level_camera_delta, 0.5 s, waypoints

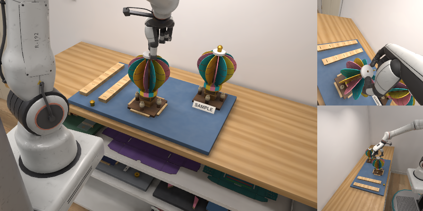R -2 493 1008, 0 100 0, -6 0 100, 24, tips 23 34 155, 24 95 156, 9 63 94, -14 59 84, -31 58 76. Base. Camera 1613, 3 59 81, 100 -5 0

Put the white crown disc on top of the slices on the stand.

R499505500500500500485t500503499i501497499m500499500r500500500l501500500 B500500500
